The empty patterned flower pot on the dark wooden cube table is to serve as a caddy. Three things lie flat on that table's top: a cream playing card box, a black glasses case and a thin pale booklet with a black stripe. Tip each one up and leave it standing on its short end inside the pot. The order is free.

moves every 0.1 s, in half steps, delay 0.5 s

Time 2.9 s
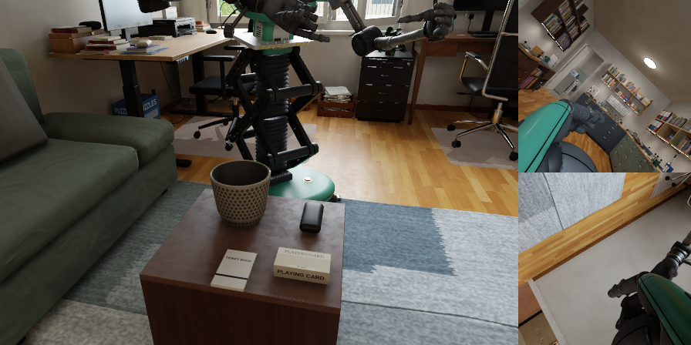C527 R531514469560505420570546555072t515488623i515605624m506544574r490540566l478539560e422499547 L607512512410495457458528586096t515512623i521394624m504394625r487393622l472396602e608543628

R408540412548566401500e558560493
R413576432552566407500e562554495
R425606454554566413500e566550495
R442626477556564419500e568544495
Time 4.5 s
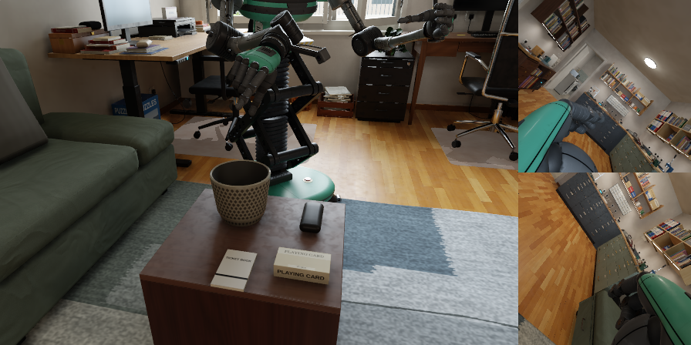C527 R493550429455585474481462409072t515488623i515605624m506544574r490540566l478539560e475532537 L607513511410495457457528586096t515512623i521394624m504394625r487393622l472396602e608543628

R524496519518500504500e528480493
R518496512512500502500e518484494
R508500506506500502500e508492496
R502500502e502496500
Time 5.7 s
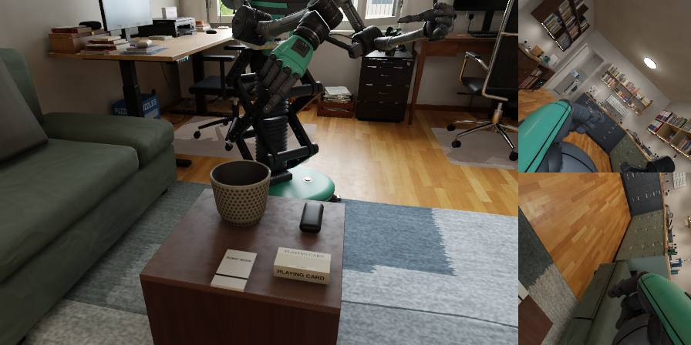C527 R506550441444582513478500402072t515488623i515605624m506544574r490540566l478539560e496521532 L607513512410495457458528586096t515512623i521394624m504394625r487393622l472396602e608543628

hold
R500504500 L500504500
R500514500e500512498 L500514500e496512496
R500526500e500530498 L500526500e492530494
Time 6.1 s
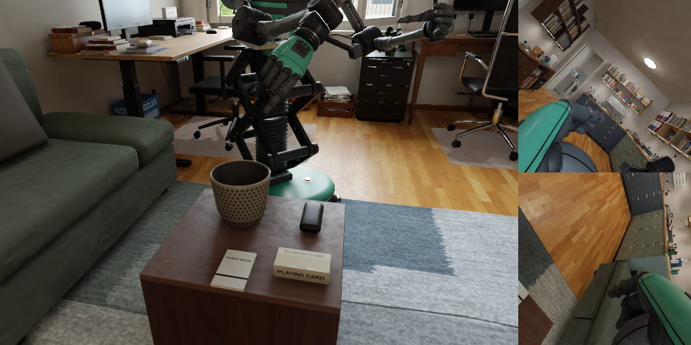C527 R506550441444582513478500402072t515488623i515605624m506544574r490540566l478539560e496521532 L607513512410495457458528586096t515512623i521394624m504394625r487393622l472396602e608543628

R500542500502500500500e500550496 L500540498e492546492
R500548498e500560494 L502548498502500502500e496554492
R498556500e500566494 L502558498e494560494
R498556500500500502500e500566494 L500558500e496560494
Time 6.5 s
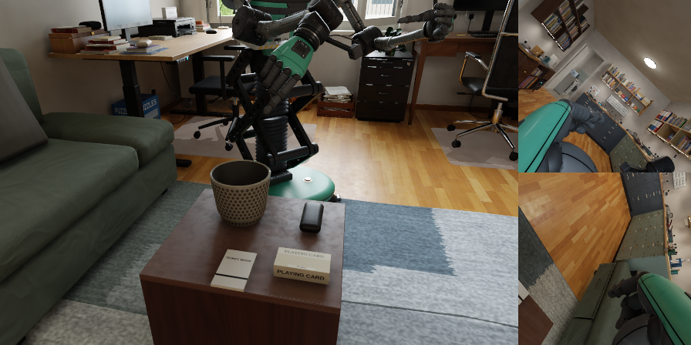C527 R506550441444582512478500402072t515488623i515605624m506544574r490540566l478539560e496521532 L607513511410495457458528586096t515512623i521394624m504394625r487393622l472396602e608543628

R498552500e502564494 L500554500e498558494
R500548500e502564494 L500548500e502556496
R500544500e500562492 L500544500e506556496
R500544500e500564490 L500542500e506556496
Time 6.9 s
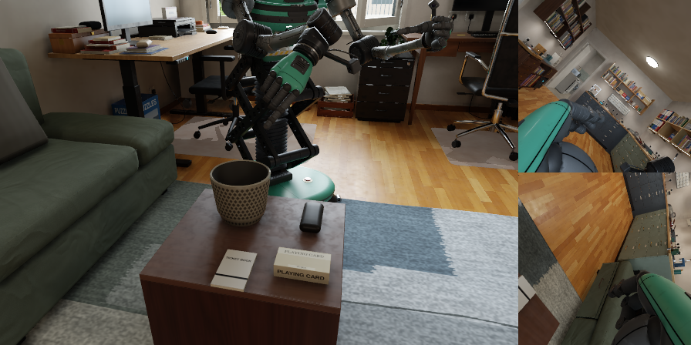C527 R506558441444582513478501402072t515488623i515605624m506544574r490540566l478539560e496530532 L607520511410495457457528586096t515512623i521394624m504394625r487393622l472396602e606552627

R498546500e500564492 L500546500e506558496
R498546500502500500500e502564490 L500544500e506558496
R498546500e502564490 L500546500e506558496
R500542500e502564490 L500544500e508558494
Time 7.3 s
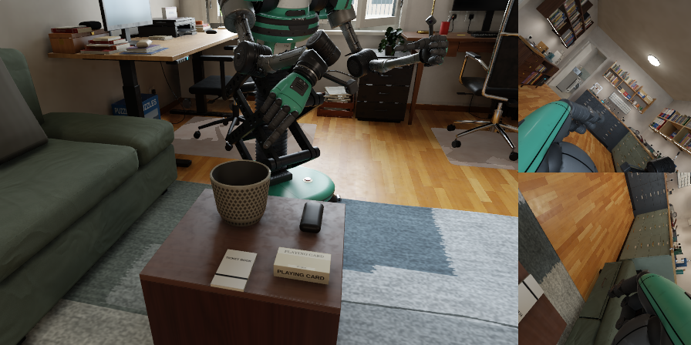C527 R506570441443581513478501402072t515488623i515605624m506544574r490540566l478539560e496544531 L607533511410495457457527586096t515512623i521394624m504394625r487393622l472396602e605564626

R500544500e502566490 L500544500e508558494
R500544500e502566490 L500544500e510558494
R498544500e502566490 L500544500e510560496
R498540500e504566488 L500542502e512560494
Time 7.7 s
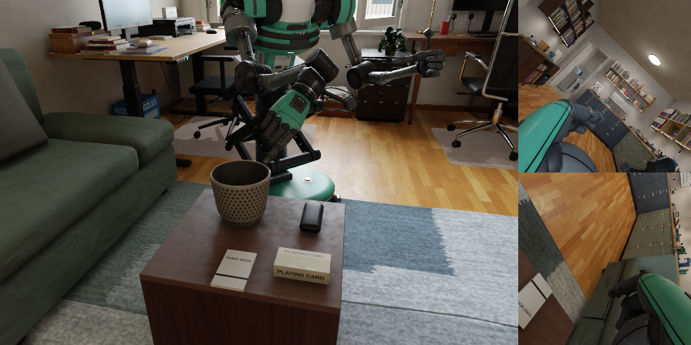C527 R506579441443581514478501402072t515488623i515605624m506544574r490540566l478539560e496558530 L607542511410495457457527586096t515512623i521394624m504394625r487393622l472396602e606576626

R498540500e504566488 L500542502e512560494
R500542500e504566488 L500544502e510560494
R500542500e506566488 L500540500e512560494
R498540500498500500500e506566488 L498538502e514560492
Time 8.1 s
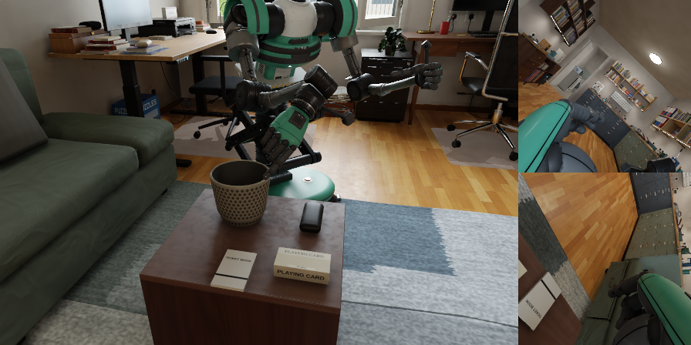C527 R506589441444581514478502402072t515488623i515605624m506544574r490540566l478539560e496572528 L607551511410495457457527586096t515512623i521394624m504394625r487393622l472396602e607589625

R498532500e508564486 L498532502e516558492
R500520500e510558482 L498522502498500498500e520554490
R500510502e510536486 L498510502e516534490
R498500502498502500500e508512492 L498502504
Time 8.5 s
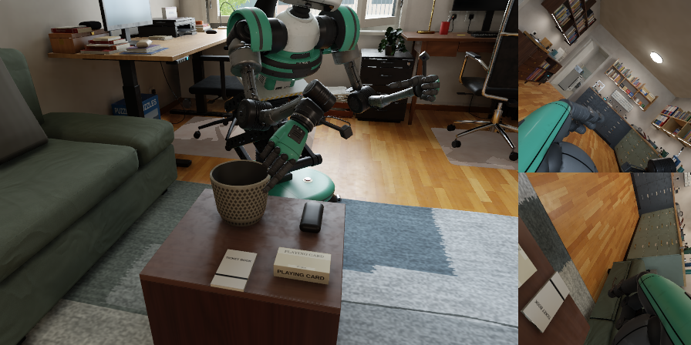C527 R506597441444582514479501402072t515488623i515605624m506544574r490540566l478539560e497586526 L607559511410495457457527586096t515512623i521394624m504394625r487393622l472396602e609601624

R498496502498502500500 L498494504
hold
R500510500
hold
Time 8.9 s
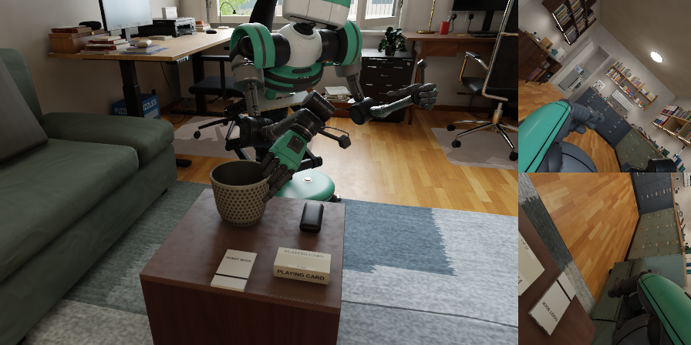C527 R506603441444582513479501402072t515488623i515605624m506544574r490540566l478539560e498600524 L607565511410495457457528586096t515512623i521394624m504394625r487393622l472396602e612613623

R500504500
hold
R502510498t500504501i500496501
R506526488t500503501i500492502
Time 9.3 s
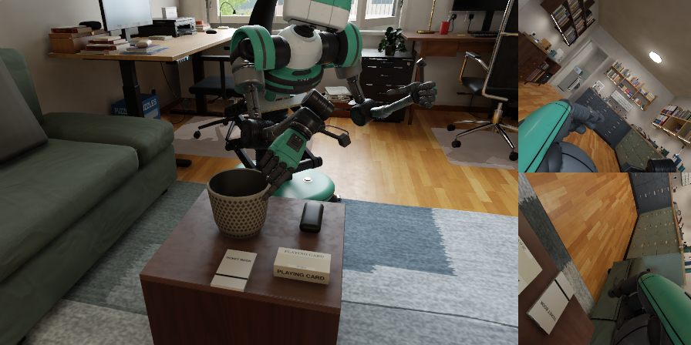C527 R506601441444582512478500402072t515488623i515605624m506544574r490540566l478539560e499601523 L607564512410496457457529586096t515512623i521394624m504394625r487393622l472396602e613615623

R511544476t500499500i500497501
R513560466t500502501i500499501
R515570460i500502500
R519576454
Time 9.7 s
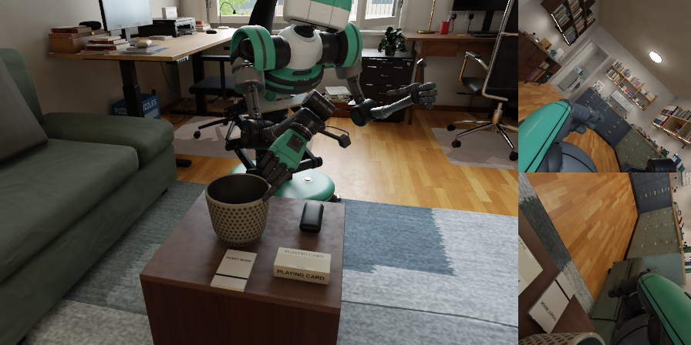C527 R506602441444582513478500402072t515488623i515605624m506544574r490540566l478539560e499601523 L607564512410495457457528586096t515512623i521394624m504394625r487393622l472396602e612615623

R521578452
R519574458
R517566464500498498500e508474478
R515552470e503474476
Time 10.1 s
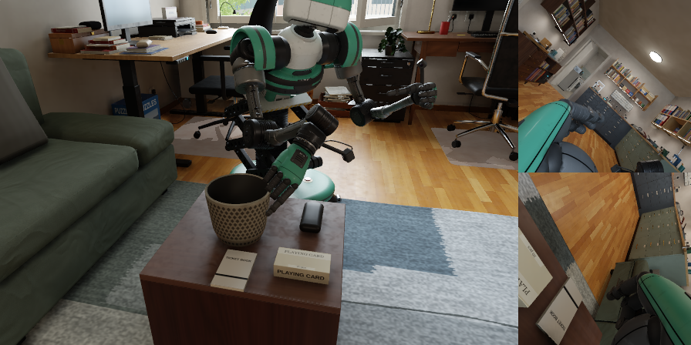C527 R508611436444582513478500402068t515490624i515601625m506544574r490540566l478539560e501601523 L607564512410495457457528586096t515512623i521394624m504394625r487393622l472396602e612615623

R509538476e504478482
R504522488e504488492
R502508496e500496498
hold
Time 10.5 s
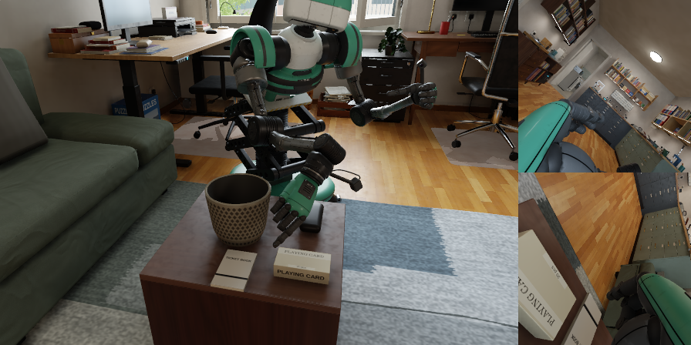C527 R512625427443581513478500403065t515492624i515601625m506544574r490540566l478539560e505597520 L607564511410495457457528586096t515512623i521394624m504394625r487393622l472396602e612615623

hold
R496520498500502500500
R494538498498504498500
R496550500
